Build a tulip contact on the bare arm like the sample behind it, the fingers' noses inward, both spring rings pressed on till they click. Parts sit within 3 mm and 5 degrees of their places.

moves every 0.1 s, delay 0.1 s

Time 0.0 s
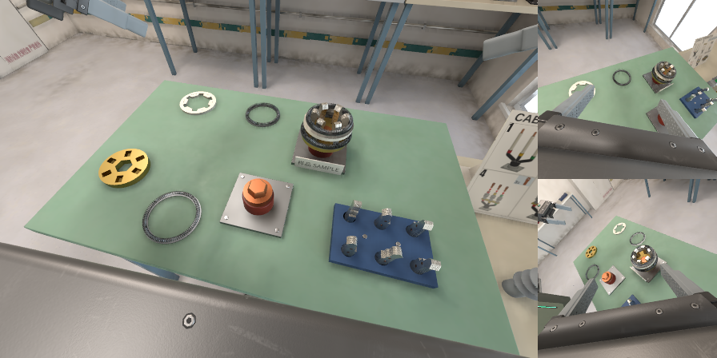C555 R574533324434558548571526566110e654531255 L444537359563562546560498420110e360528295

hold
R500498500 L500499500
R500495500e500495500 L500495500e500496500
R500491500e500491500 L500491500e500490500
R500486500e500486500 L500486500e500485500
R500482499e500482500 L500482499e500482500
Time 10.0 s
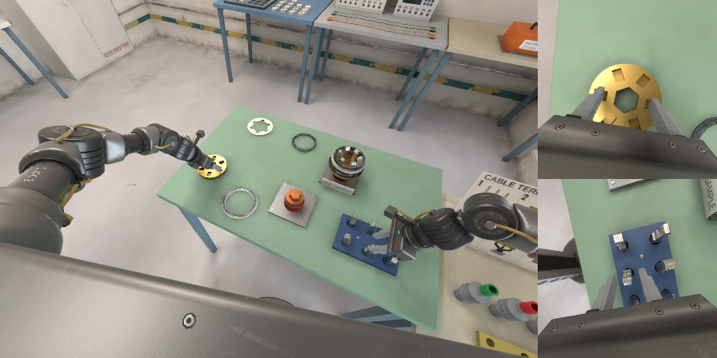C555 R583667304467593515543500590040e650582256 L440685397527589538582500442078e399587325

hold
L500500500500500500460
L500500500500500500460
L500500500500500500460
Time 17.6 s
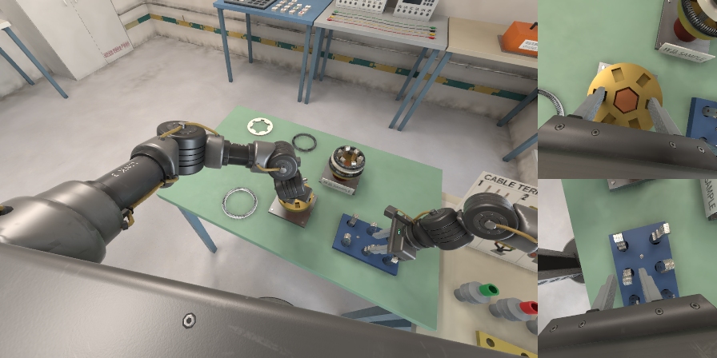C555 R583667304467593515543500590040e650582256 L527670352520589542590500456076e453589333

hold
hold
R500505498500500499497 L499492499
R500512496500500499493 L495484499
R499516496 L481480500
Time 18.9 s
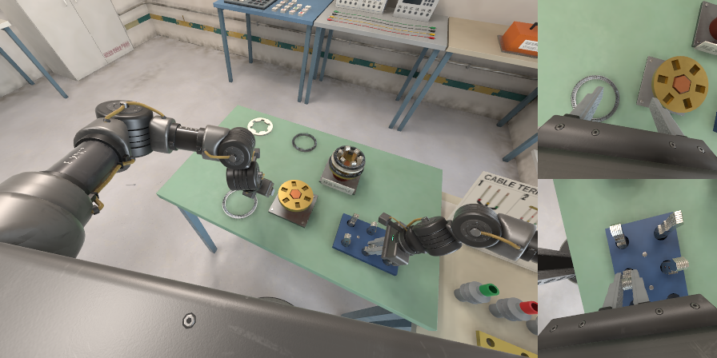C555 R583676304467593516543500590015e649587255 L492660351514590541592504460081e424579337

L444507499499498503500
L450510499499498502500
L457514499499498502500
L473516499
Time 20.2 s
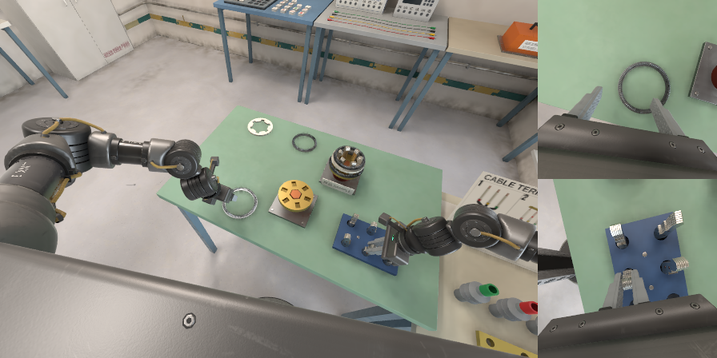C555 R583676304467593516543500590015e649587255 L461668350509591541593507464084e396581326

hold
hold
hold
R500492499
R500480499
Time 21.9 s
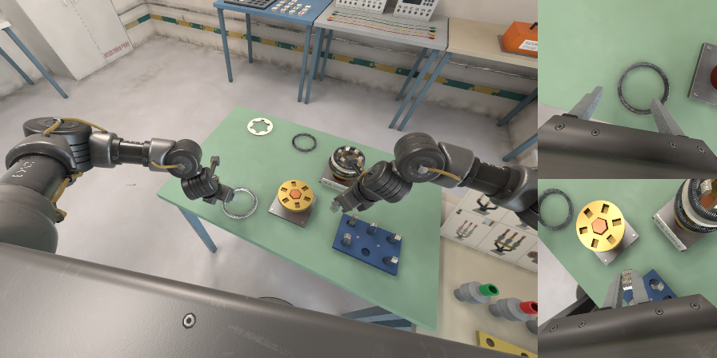C555 R553649334480593530583500555015e626579291 L462668350509591541593507464084e396581326

R463496538501520500500e448483538 L500500500
R463497537501520500500e447491531
R463500536500520500500e443489528
R464503535500519500500e443491523
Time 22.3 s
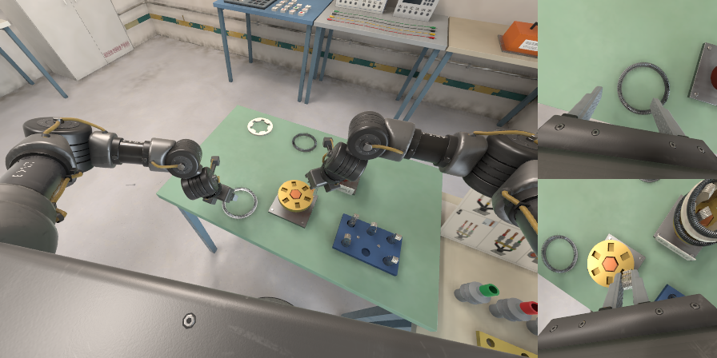C555 R538648349489593534595500530015e606573307 L462668350509591541593507464084e396581326

R468506532501517500500e448497516
R474511525501513500500e457505509
R485514515500508500500
R494515506500504500500
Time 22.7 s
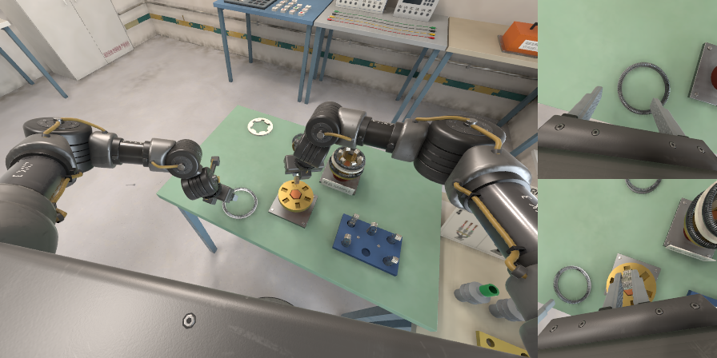C555 R526652361497593536600499509015e584571314 L462668350509591541593507464084e397581326

R500510501
hold
hold
R500500499
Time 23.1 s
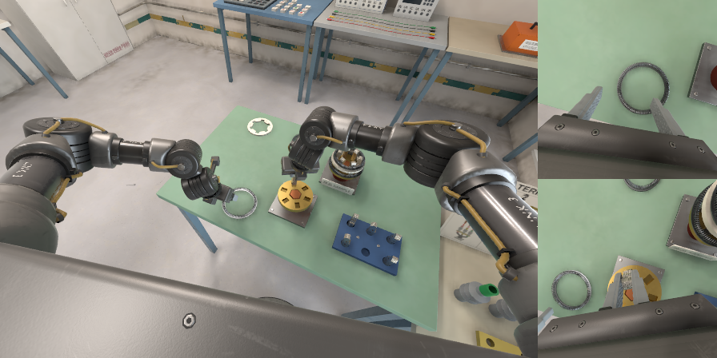C555 R525655363498593536600499507015e580574314 L461668350509591541593507464084e396581326

hold
R500501499
R501502499500499501500
R501504499
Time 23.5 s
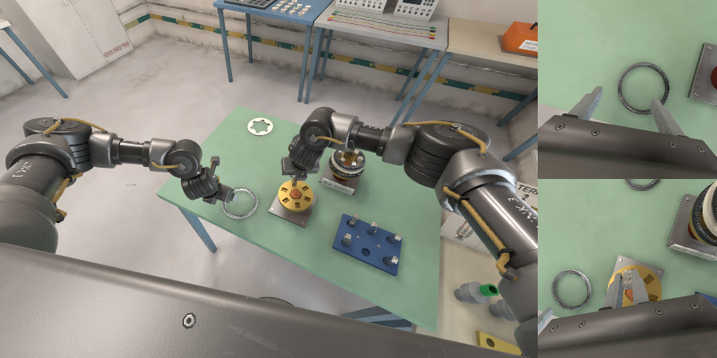C555 R525656362498593536600499507015e580574314 L462668350509591541593507464084e396581326

R501505499
R500505499
R500504500
R500505500
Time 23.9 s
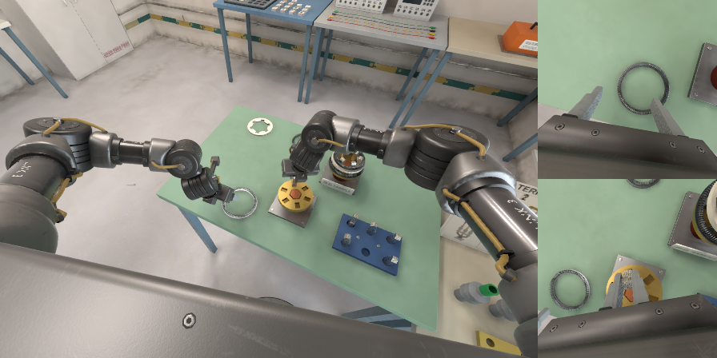C555 R525658362497593536600500508015e581575314 L462668350509591541593507464084e396581326

R500505499
R500505499
R500505499
R500504499
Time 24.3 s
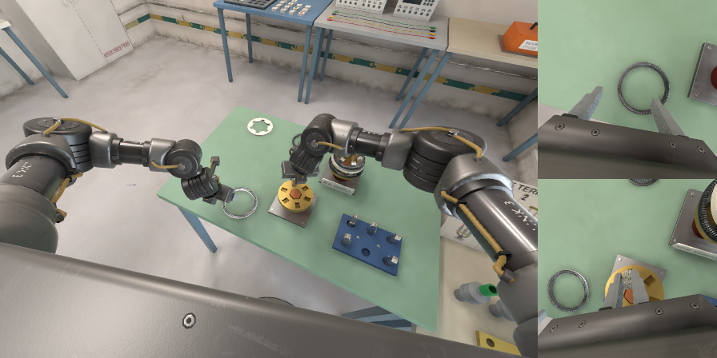C555 R525660362497593536600500508015e581576313 L462668350509591541593507464084e396581326

hold
hold
R500499500
hold
hold
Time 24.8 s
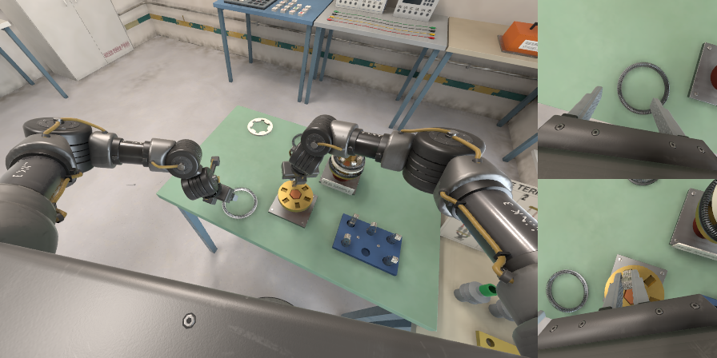C555 R525660362497593536600500508015e581577313 L462668350509591541593507464084e396581326

hold
R500500500501500500510
R500500500500500500506
R500500499500500500500
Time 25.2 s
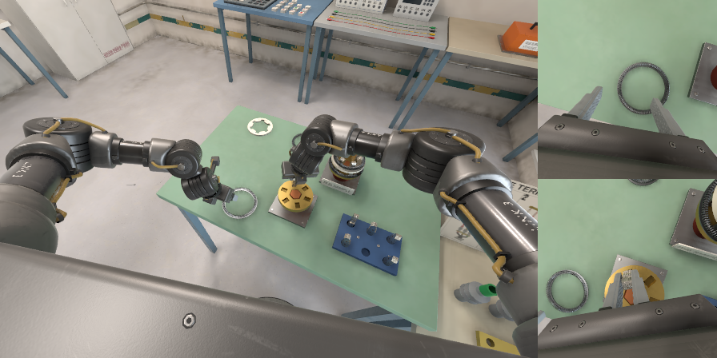C555 R525660362497593536600500508015e581577313 L462668350509591541593507464084e396581326

hold
hold
R500500500
hold
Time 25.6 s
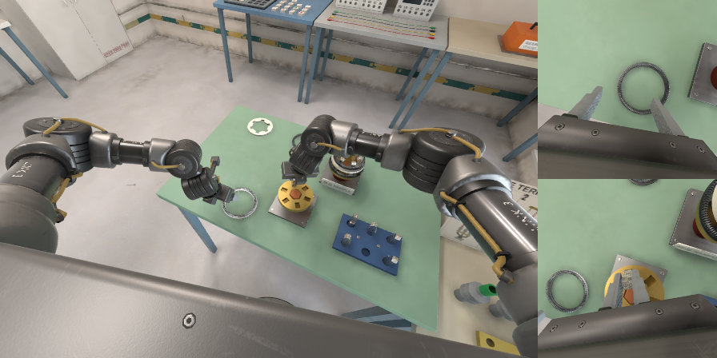C555 R525660362497593536600500508021e581577313 L462668350509591541593507464084e396581326

hold
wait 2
R500491499
R501483499
R503478498
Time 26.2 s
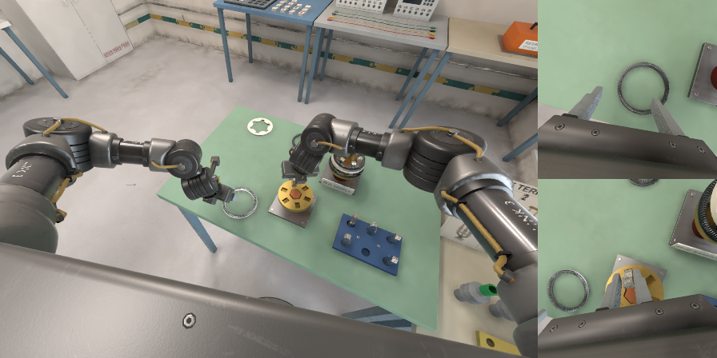C555 R525657362497593536600500508021e581575314 L462668350509591541593507464084e396581326

R507478496499502500503
R519482488497506500500e516483501
R533488480495509500507e525475500
R544495474493512500500e531472498
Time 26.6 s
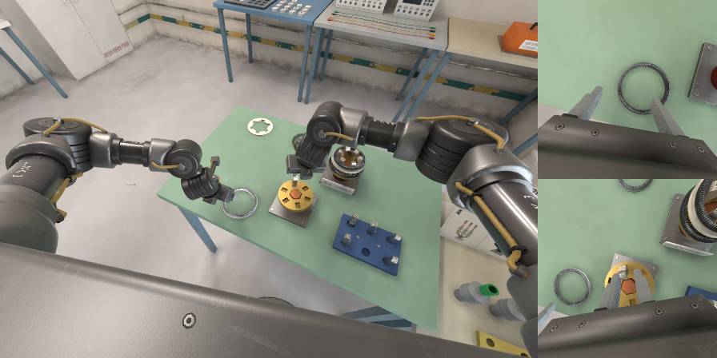C555 R531650359499594534600500503029e585571314 L462668350509591541593507464084e397581326

R547500472493513500504e532478495
R547504470492514501500e535487491
R547507470492514501505e535488489
R546510471493514501500e534493487
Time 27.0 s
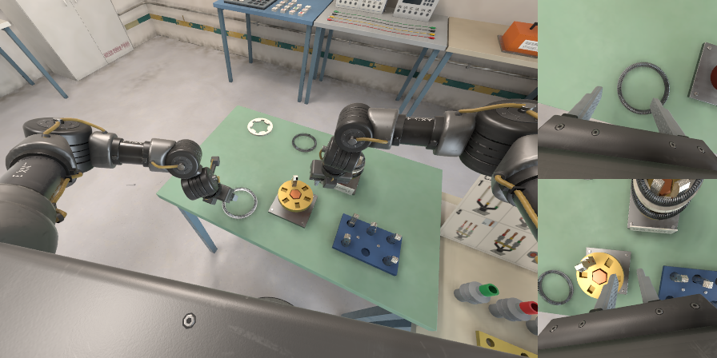C555 R549651348503597525599501484038e598562312 L462668350509591541593507464084e396581326

R545512471493513501500e535500484
R543517471493513502500e536507481
R542520474493512502500
R535524478495510502500
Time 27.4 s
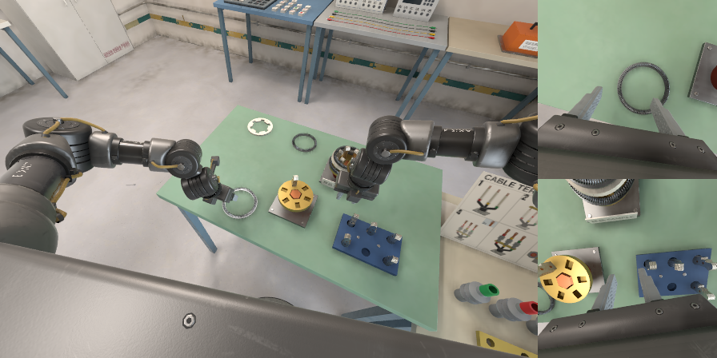C555 R567656336505599515594501466038e613561306 L462668350509591541593507464084e396581326

R527525483496508502500
R515524489498505501500
R506518496499502500500
R501510499
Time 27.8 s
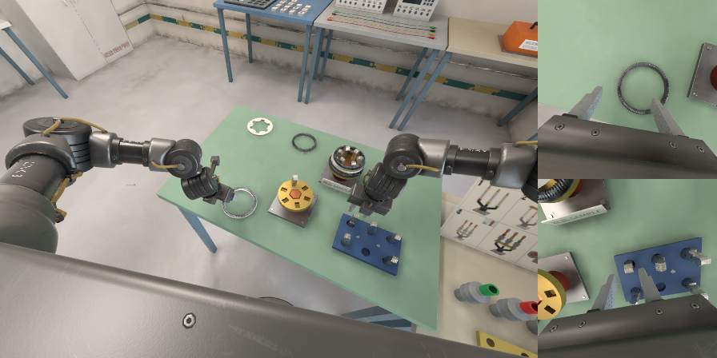C555 R576666330504599509590501457038e621567299 L461668350509591541593507464084e396581326

hold
hold
hold
R501506500
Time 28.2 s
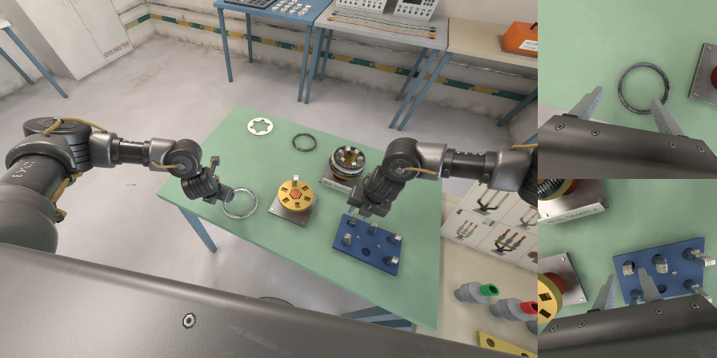C555 R577667330504599509590500457038e621569299 L462668350509591541593507464084e396581326

R501512501500500500494
R501516500
R500516500500500500492
R500516499
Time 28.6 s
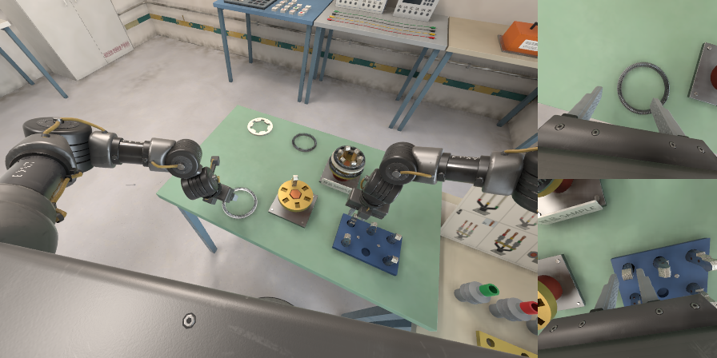C555 R577672330504599509590500457030e621572298 L462668350509591541593507464084e396581326

R500513500
R500508500
hold
hold
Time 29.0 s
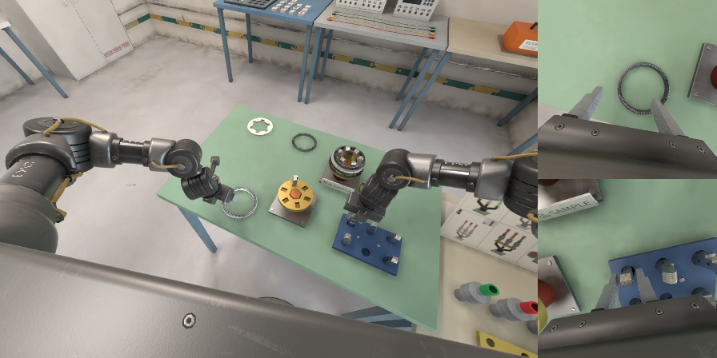C555 R577677330504599509590500457030e620575298 L462668350509591541593507464084e396581326

R500499500500500500470
hold
hold
hold
hold
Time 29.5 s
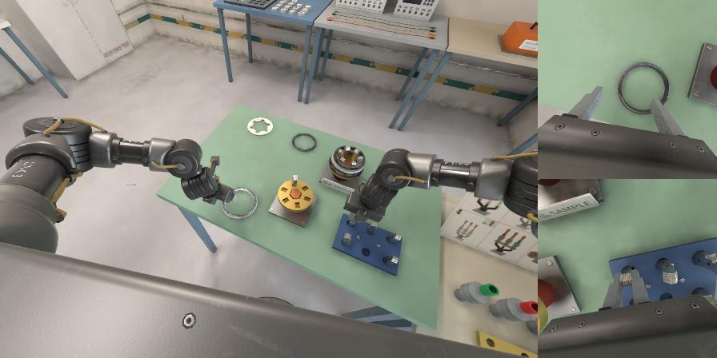C555 R577677330504600509590500457015e620575298 L462668350509591541593507464084e396581326

hold
R500489500
R498476500500501500500
R487465504500504500500
R473460506500507500500e483477517
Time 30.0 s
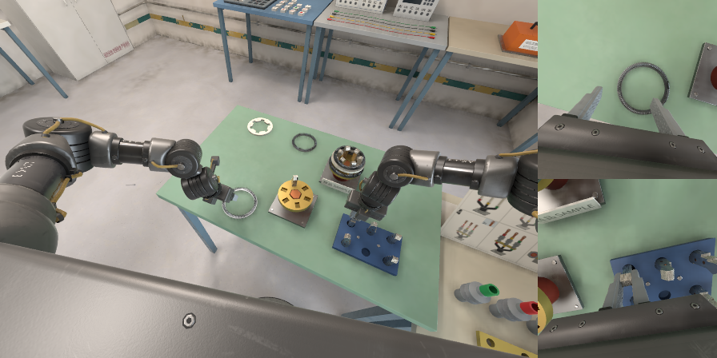C555 R577672330504599509590500457015e620573298 L462668350509591541593507464084e396581326

R460463510500509500500e468476525
R452469512499511500500e457474529
R448477513499513500500e449474529
R446481514500514500500e444477526
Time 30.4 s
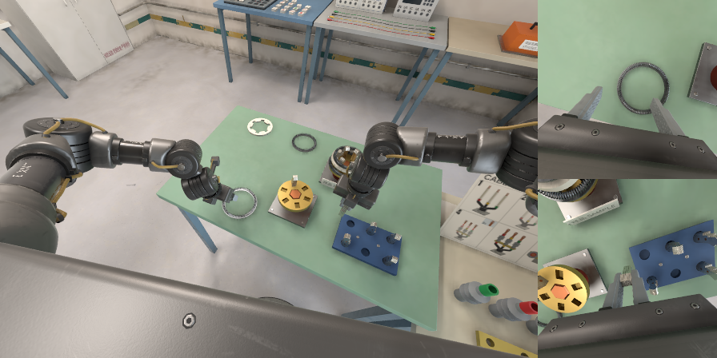C555 R563658334505600508584500446015e610563307 L461668350509591541593507464084e396581326

R446485514500514500500e443486521
R445488513500514500500e441486517
R445492513500514500500e440492513
R446495514501513500500e443499508
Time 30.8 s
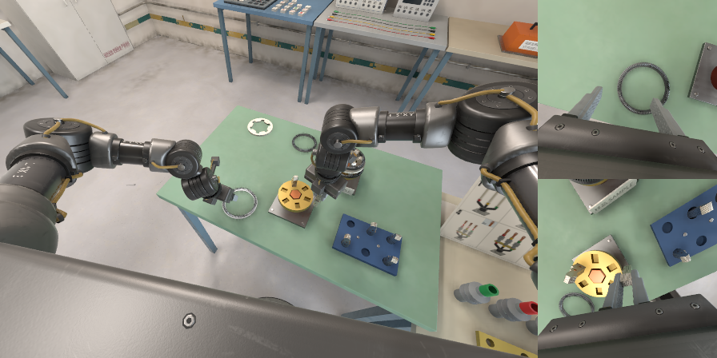C555 R541652339507600507572500430015e586556316 L462668350509591541593507464084e396581326

R451502512501512500500e449506503
R461507510500510500500
R476512506500506500500
R490514503
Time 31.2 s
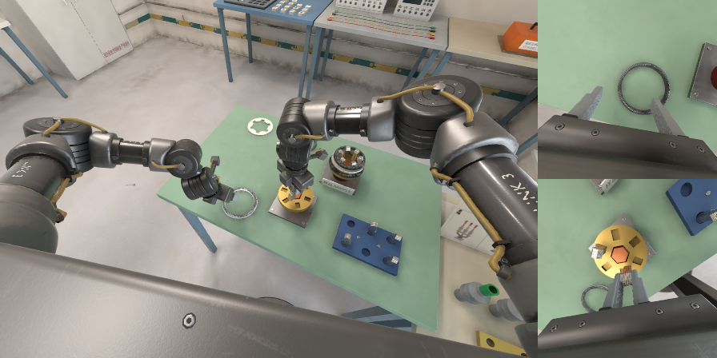C555 R521653344508600506559500419015e565557318 L462668350509591541593507464084e397581326

R498510500
hold
hold
hold
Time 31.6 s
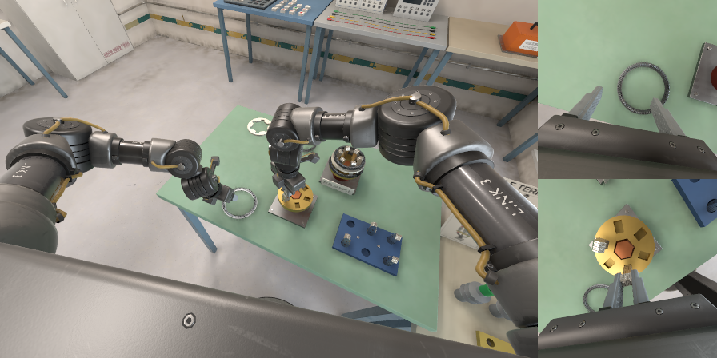C555 R518656345508599506557500418015e561560317 L462668350509591541593507464084e396581326

R500499500500501500500
hold
hold
R501501499
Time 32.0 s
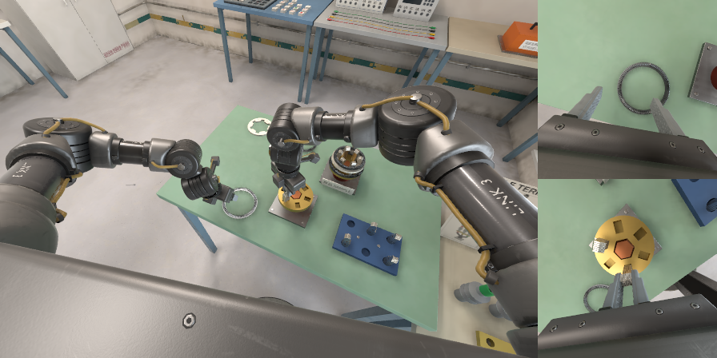C555 R518656345508599506556500417015e561560317 L462668350509591541593507464084e396581326

R500503499
R500504499
R500504500
R500504500
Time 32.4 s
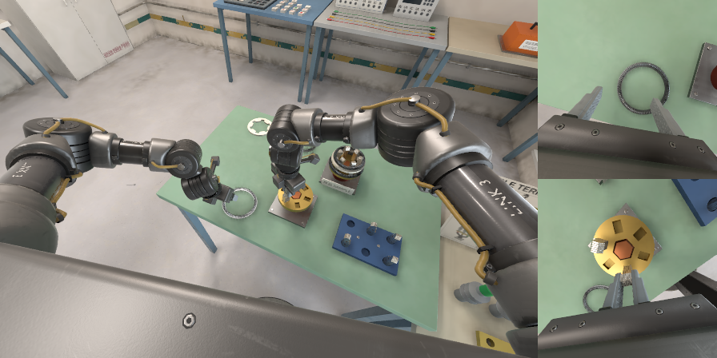C555 R518658345508600506556500417015e561561317 L462668350509591541593507464084e396581326

R500505500
R500505500
R500504500
R500504500
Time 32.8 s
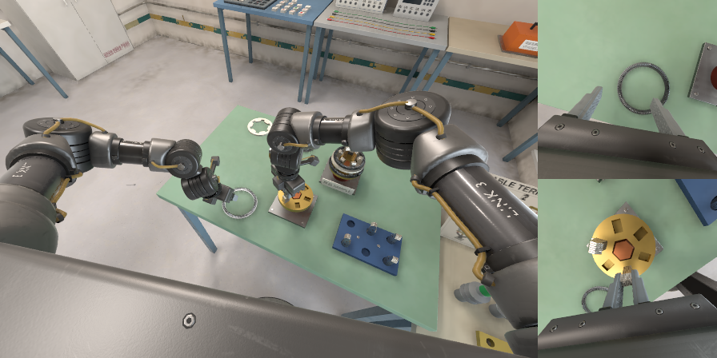C555 R518660345508600506556500417015e560563317 L462668350509591541593507464084e396581326

R500504499
R500504499
hold
hold
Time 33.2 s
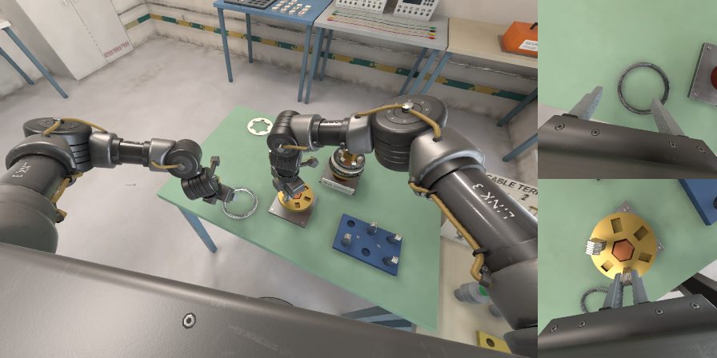C555 R518661345508599506556500417015e560564317 L462668350509591541593507464084e396581326

R500499500
hold
hold
hold
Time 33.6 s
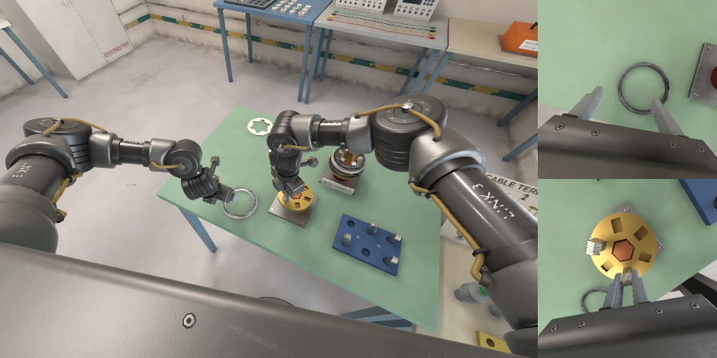C555 R518661345508600506556500417015e560564317 L462668350509591541593507464084e396581326

R500500499500500500510
R500500499500500500506
hold
hold
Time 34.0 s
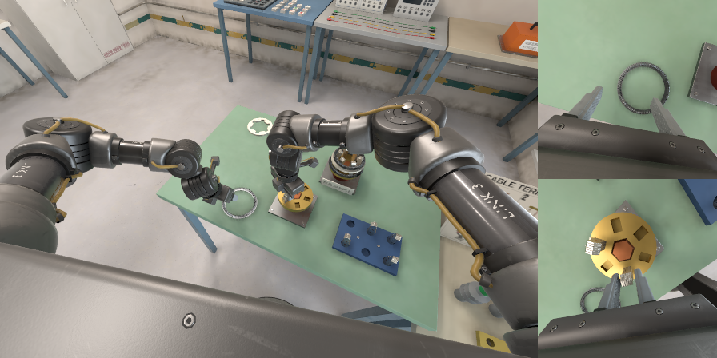C555 R518661345508599506556500417021e560564317 L462668350509591541593507464084e396581326

hold
hold
hold
R501490500
R502480500
